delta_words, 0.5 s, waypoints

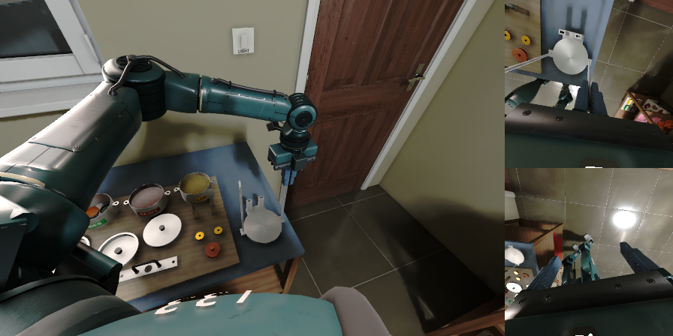R 449 237 0, -1 100 0, 62 1 -78, 110. L 99 409 390, 0 100 0, 94 0 33, 6. Base. Head 23 43. Camera 617, 0 68 73, 100 0 0

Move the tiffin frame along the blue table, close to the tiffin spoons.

R near 1 L left 1 down 7 near 1 tipleft 1 close 6 B500500500 E499500
